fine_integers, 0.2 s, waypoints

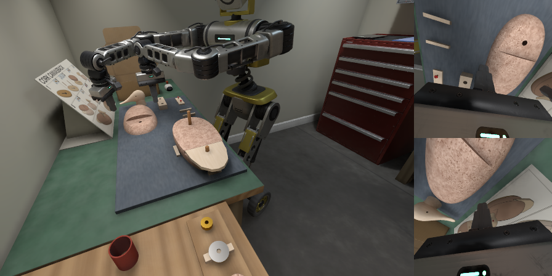R 579 -218 888, -10 -24 -97, 81 55 -22, 0. L 412 -140 899, 0 1 -100, 96 -28 0, 0. Base. Camera 746 643 1197, -52 -66 -54, -76 65 -6
57874,-21793,88827,14268,27436,-4058,0,41168,-14002,89913,-25104,-18776,-11,0,0,0,0

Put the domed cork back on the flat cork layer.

57328,-21428,84649,14274,27430,-4050,0,41797,-14221,85807,-25111,-18764,-8,0,-56,1,0
